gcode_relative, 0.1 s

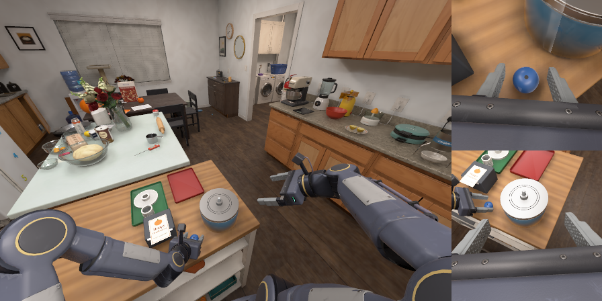R 307 -356 317, 71 35 -61, 48 -88 4, 110. L 428 -95 40, 59 -47 -66, -63 -78 0, 62. Base. Camera 50 -44 729, 73 -40 -56, -49 -87 0

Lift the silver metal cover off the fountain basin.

T2 G91 G1 X0.6 Y-4.9 Z20.0 A0.0 B0.0 C-0.3 S61.6
